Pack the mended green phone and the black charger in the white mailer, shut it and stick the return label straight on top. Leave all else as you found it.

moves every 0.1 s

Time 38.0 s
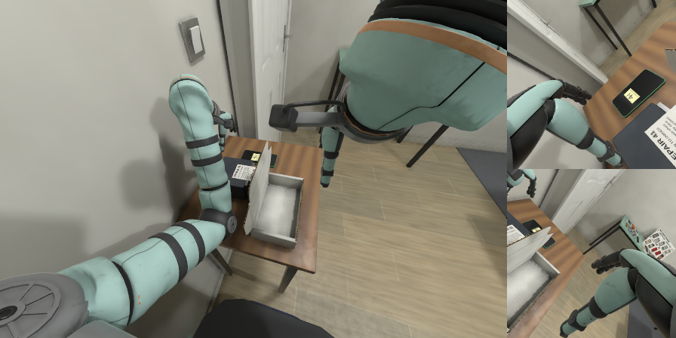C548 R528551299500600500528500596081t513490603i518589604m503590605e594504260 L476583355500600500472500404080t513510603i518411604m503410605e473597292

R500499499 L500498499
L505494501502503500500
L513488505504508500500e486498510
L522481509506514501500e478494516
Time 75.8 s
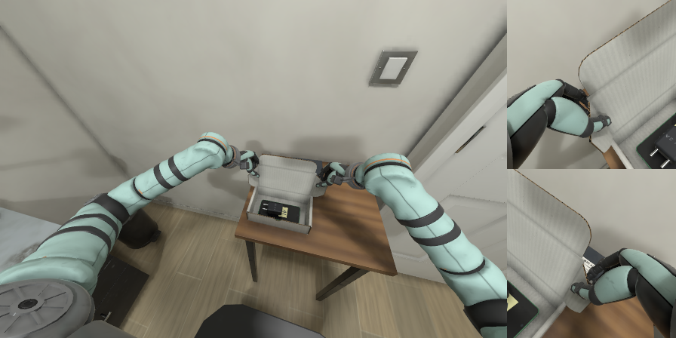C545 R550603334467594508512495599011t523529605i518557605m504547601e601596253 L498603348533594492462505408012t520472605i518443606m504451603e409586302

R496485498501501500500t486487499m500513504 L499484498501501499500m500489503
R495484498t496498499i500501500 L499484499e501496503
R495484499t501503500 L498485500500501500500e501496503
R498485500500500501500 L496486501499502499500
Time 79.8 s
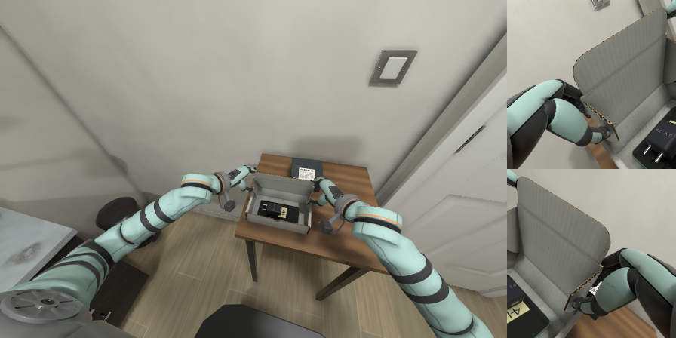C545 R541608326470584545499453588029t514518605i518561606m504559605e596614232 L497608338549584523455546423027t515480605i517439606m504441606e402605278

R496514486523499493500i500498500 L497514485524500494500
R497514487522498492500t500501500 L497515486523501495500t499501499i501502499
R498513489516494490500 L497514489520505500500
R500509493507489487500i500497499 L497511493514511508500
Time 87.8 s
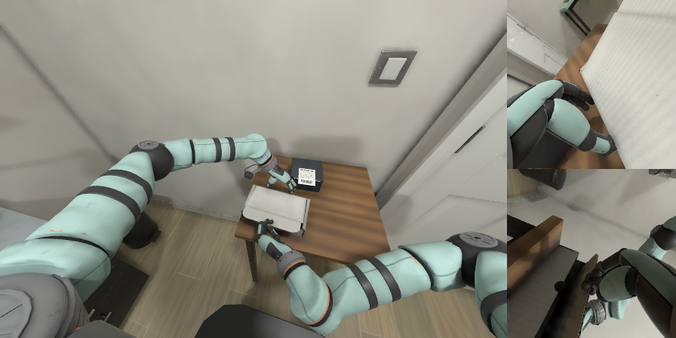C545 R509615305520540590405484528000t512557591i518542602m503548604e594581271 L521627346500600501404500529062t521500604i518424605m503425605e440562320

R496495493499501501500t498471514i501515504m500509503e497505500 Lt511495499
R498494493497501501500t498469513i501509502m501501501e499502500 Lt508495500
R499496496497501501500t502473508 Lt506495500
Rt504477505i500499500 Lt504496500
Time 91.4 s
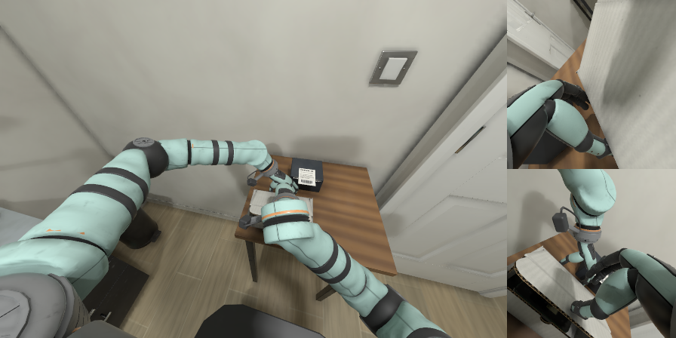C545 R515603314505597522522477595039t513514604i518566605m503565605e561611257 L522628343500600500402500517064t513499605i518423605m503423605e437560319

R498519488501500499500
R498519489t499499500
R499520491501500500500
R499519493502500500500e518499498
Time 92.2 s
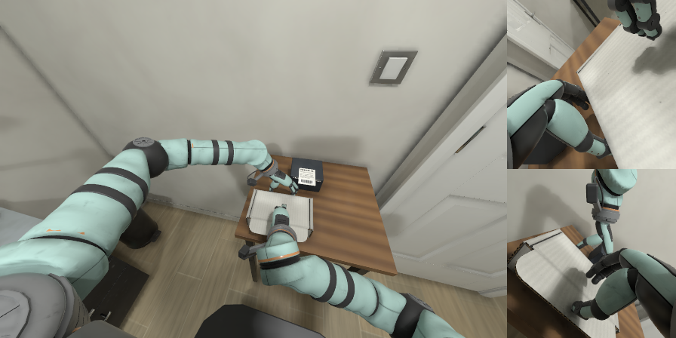C545 R514619309507595531521468592039t512514604i518566605m503565605e572612253 L522628343500600500402500517064t513499605i518423605m503423605e437560319

R500510496513499497500t500497501
R500508497516500497500
R500507499517500496500
R500506502517500496500
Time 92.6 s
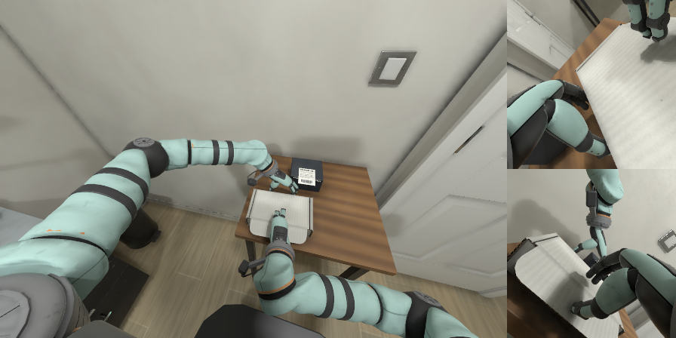C545 R514621309512584553519446582040t512513605i518566605m503565605e577611254 L522628343500600500402500517064t513499605i518423605m503423605e438561320

R501505503517500496500
R501503503517500496500
R501501503516500496500
R501500503510500497500t500499500 Lt501500500
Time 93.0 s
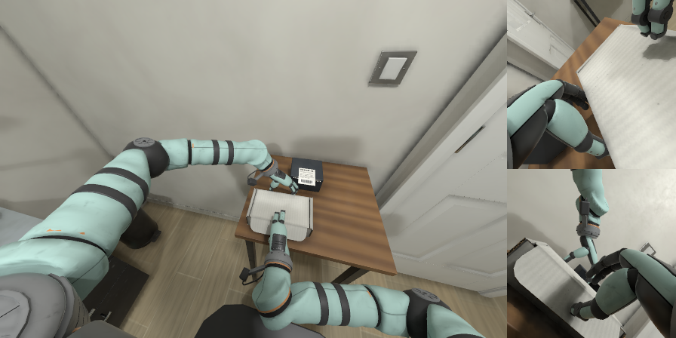C545 R514622310516570570515428568043t512510605i518566605m503565605e578610254 L522628343500600500402500517064t512499605i517422605m503423605e438561320

hold
hold
R501500500502501500500t501499499i500503500m500503500 Lt502500500
R501499498t501493499i500508500m500509500
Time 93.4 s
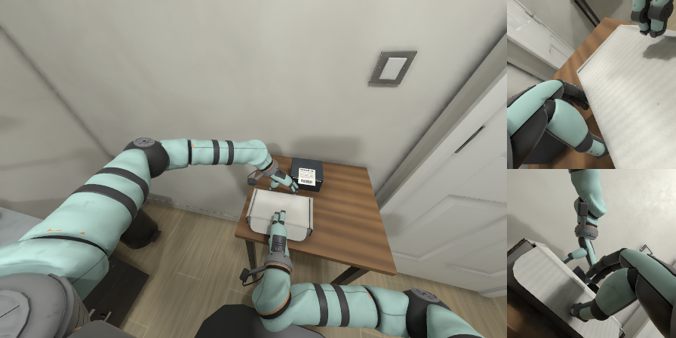C545 R514621310516568571515427566045t513510604i518568605m503567605e578610254 L522628343500600500402500517063t512499605i517422605m503423605e438561320

R500500498501501499500t501488499i500511500m500512500
R500501498t501486500m500509500
R500502498t500487500 Lt502501500
R500501498t500490499
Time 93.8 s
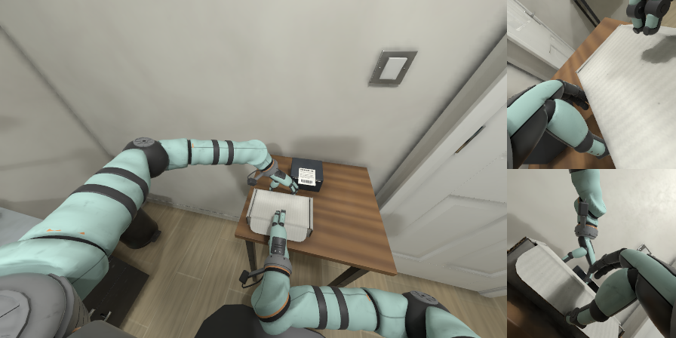C545 R514622309517568571515427566065t513500604i518577605m503577605e578611253 L522628343500600500402500517064t512499605i517422605m503423605e438560320

R500501498
R500501499t500496499
R500501499t500504501
R500502499t500506501 Lt499500500
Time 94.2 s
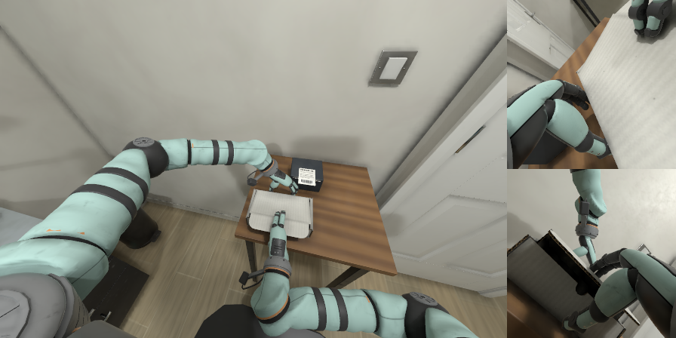C545 R514623308517568572515426566070t513496604i518578605m503578605e578611253 L522628343500600500402500517064t513499605i518422605m503423605e437560320

Rt500506501m500499500
hold
Ri500499501
hold
R500499499498500501500m500498500
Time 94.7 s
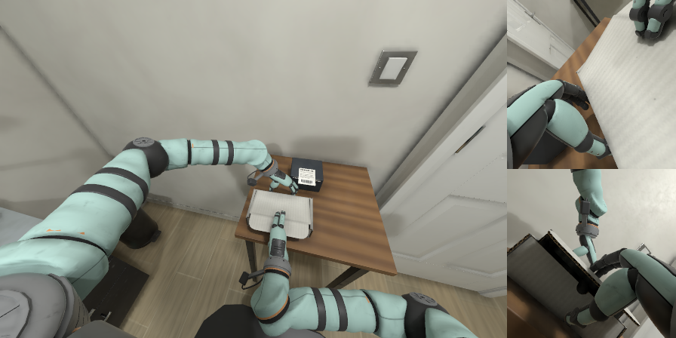C545 R514623308517568571515427566066t513500605i518579606m503578605e578611252 L522628343500600500402500517064t513499605i518422605m503423605e437560320

R500495499491500503500i500498500e500498503
R499490500484500504500e498499502
R499489501481500505500e495501499
R500489500480500505500m500501500e492503498
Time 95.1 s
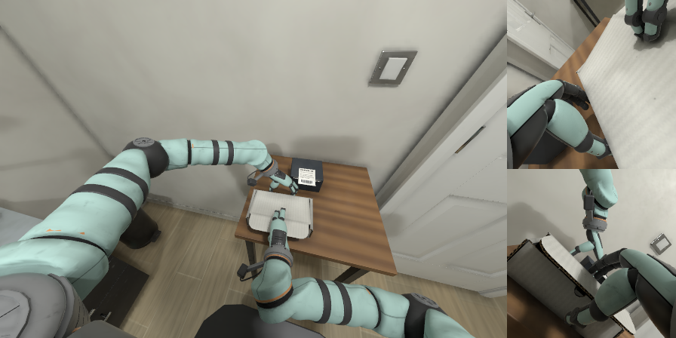C545 R514621308512584553520446582064t513500605i518577606m503577605e576612252 L522628343500600500402500517064t513499605i518422605m503423605e437560319

R500488501480500505500i500501500m500501500
R501488503481500505500
R502489504482500504500
R501490505485500503500
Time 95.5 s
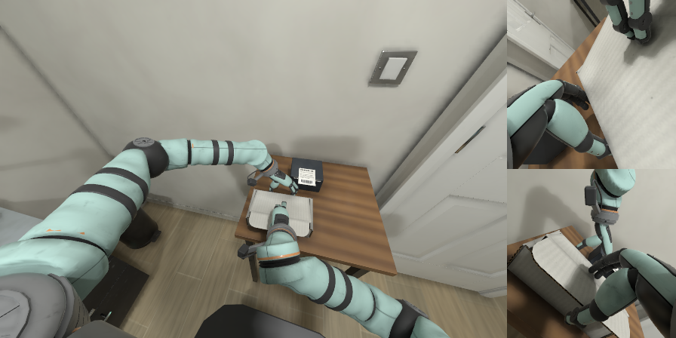C545 R514617309506596526522473594065t513500605i518578606m503578605e569614251 L522628343500600500402500517064t513499605i518422605m503423605e437560319

R501493505495500501500
R502496504506500499500e511492509
R503497505513500497500e520489511
R502498506515500497500e519488510
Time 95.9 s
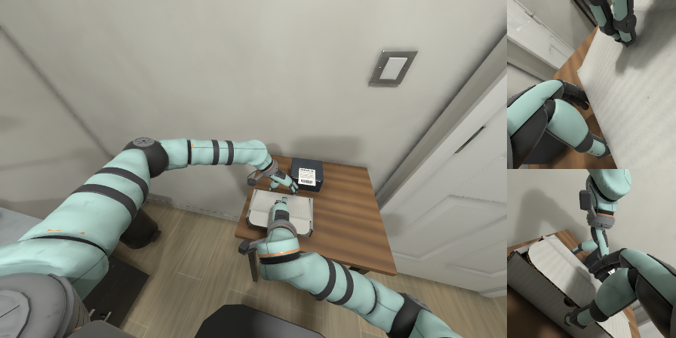C545 R515615312508593535521464591066t513499604i518578606m503578605e571613253 L522628343500600500402500517064t512499605i518422605m503423605e437560319

R502499507512500497500e515489509
R503499509508500498500t499503500e512490509
R503500511t499505501
R503500510 Lt501500500
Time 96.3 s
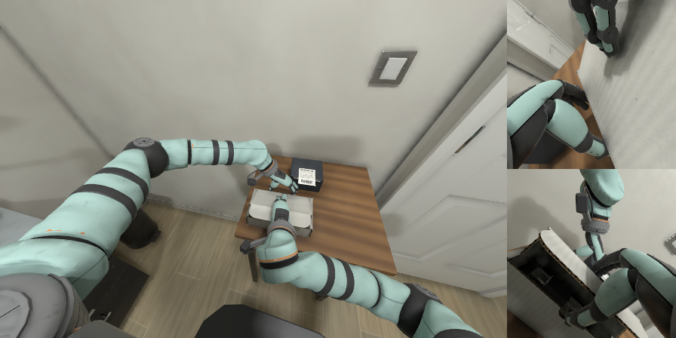C545 R515615316510589544520455587065t512500604i518578606m503578605e575609257 L522628343500600500402500517064t511499604i517422605m503423605e437560320

R504501511498500501500 Lt502500500
R504501512496500501500t500503500
R504503512494501501500i500499500 Lt504500500
R504505512492501502500t501505501i500497501m500498501
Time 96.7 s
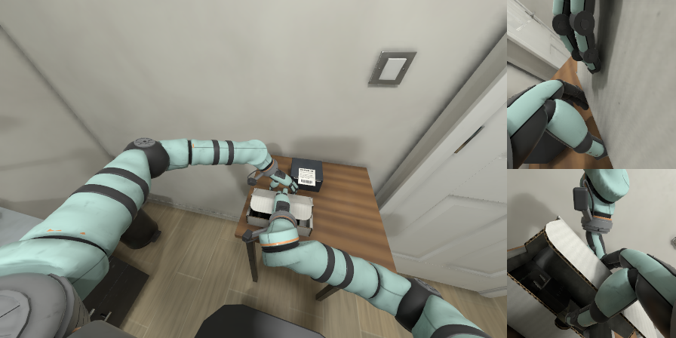C545 R517615321509591539522460589069t512500604i518581605m503581605e575607259 L522628343500600500401500517063t510498604i516422605m503423605e438561320

R503505509t501508501i500493501m500494500
Rt501507501m500494500 Lt506501500
Ri500491501m500492500 Li502500500
Rt500506501m500494501 Lt506501500i503500500
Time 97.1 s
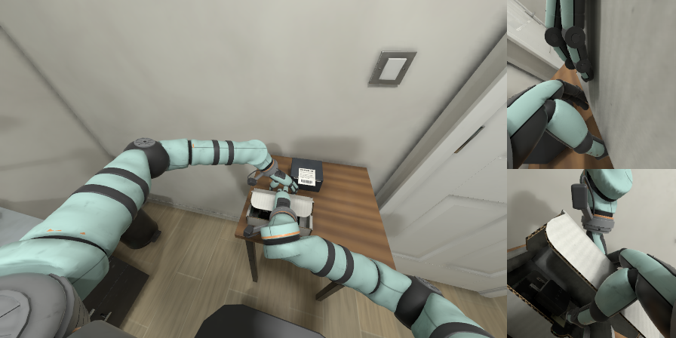C545 R517616322509592538522461589067t513502604i518582605m503581604e575606260 L522628343500600500402500517063t511499604i517422605m503423605e438561320

Rt500507501i500491501m500493501
R501503500t500504501i500494501m500495501 Lt506503500i503498500m500498500
R499500495t500501500i500498500m500498500e499500500
R497495490t500498500i500501500m500500499 Lt506504500m500498500
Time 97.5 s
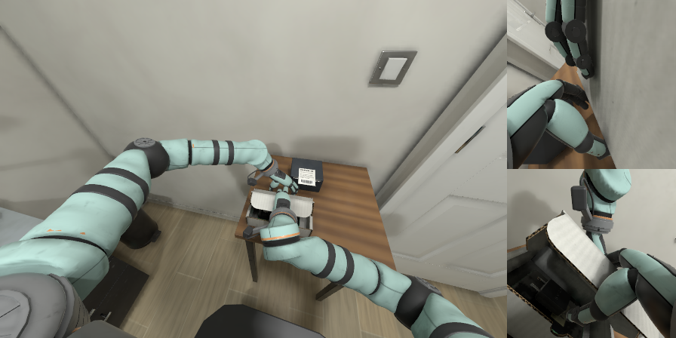C545 R517615321509592538522461590067t512503605i518583605m503583604e575606259 L522629343500600499402500518066t514500604i519421605m503421605e438561319

R496491487t500497500i500501500m500501500 Li501498500
R496488485497501501500 Li499499500
R497486486495501501500
R496483487493500501500t500498500i500498500m500499500 Lt500501500
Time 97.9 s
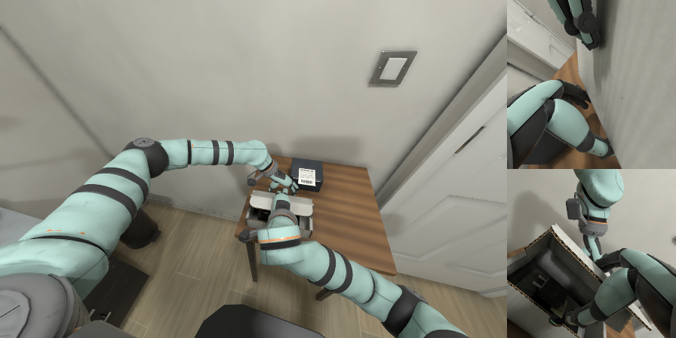C545 R515610315507594532523467592070t512500605i518583605m503583604e570610256 L522628343500600500402500518069t517502604i519420605m503421605e437560319

R497481491491500502500i500497500m500497500 Lt498500500i499500500
R499480495490501502500e470504498 Lt497499500
R501481498491501502500m500498501e475499503
R501485501493500502500i500499501e483496506 Lt498499500
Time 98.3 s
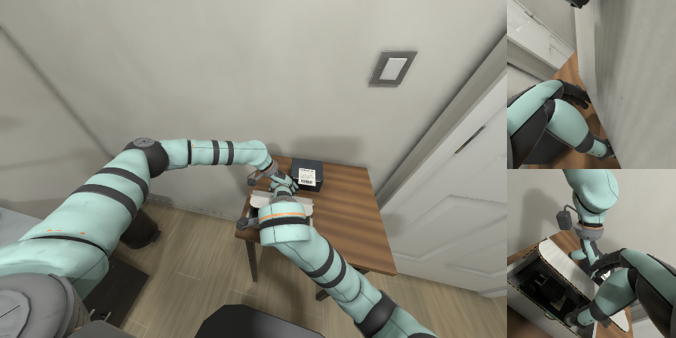C545 R515602313504598518524481595069t512499605i518580605m503581605e557612255 L522628343500600500402500517069t514502604i518420605m503421605e438560319

R501491501e492496505
R501496500499500500500m500499500e498498503 Lt499499500
Re501498502
hold
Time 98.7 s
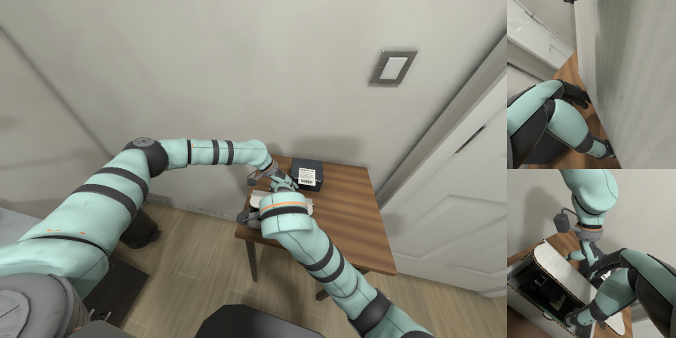C545 R515601314504599516524484596068t512499605i518580606m503580605e555612256 L522628343500600500402500517068t513501604i518420605m503421605e437560319

R500497499
R501491501500499500500e501495506 L499498498500499500500
R502486503e500492510 L498497498500498500500
R502489505499499500500e502491511 L499497499500498500500
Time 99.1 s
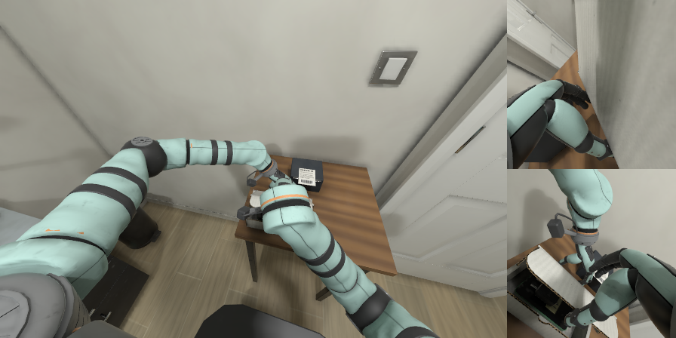C545 R515598315503599516523484596068t512499605i518580606m503580605e554610258 L521628342500600500401500516068t513501604i518420605m503421605e437560319

R502493506498499500500e505491511
R502498505
R502502502501500500500
R501504498502500499500
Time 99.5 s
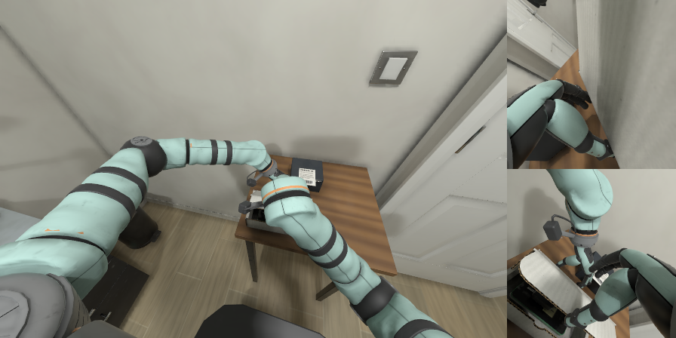C545 R516598317504599515522485596069t512498605i518580606m503580605e557608261 L521628342500600500401500515068t513501604i518420605m503421605e437560319

R500505495503500499500
R499507493505500499500t500501500
R499508493506500499500
R499508493506500499500
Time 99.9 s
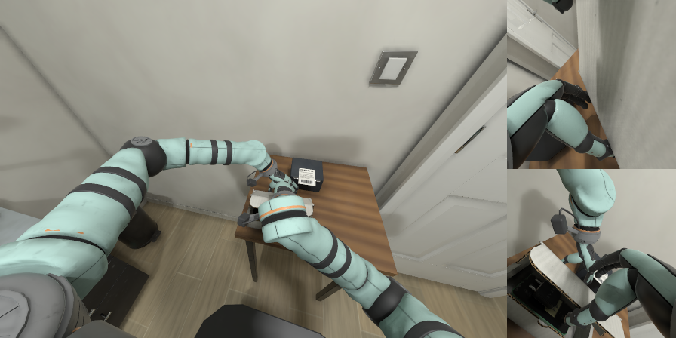C545 R515601315506597522522477595068t513499605i518580606m503580605e562608260 L521628343500600500401500515068t513501604i518420605m503421605e437560319

R499508493507500499500
R499509494507500499500
R499509494507500498500
R499509495508500498500e517494503
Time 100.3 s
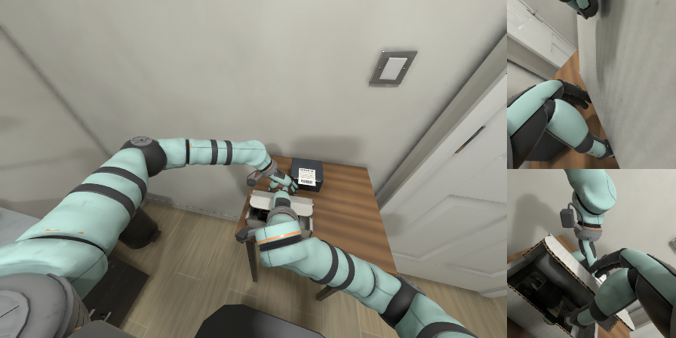C545 R514606313508594533521466591068t513499605i518580606m503580605e569608260 L521628343500600500401500515068t513501604i518420605m503421605e437560319

R500509496508500499500
R500509498507500499500
R500510499507500498500
R502508503506500498500
